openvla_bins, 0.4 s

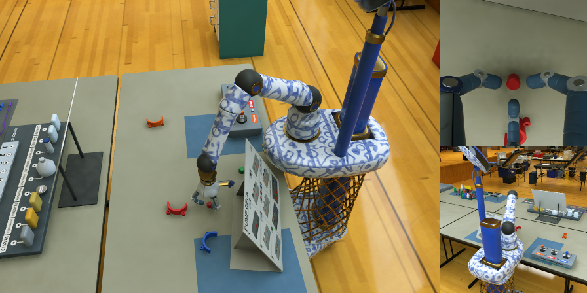R -45 233 1629, 2 69 73, -41 67 -62, 39, tips 0 -27 132, 24 14 133, -24 14 133. Base. Camera 2166, -1 -69 -73

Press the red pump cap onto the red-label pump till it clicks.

128 136 137 128 128 128 30 128 131 128 123 125 128 133 125 128 128 128 128
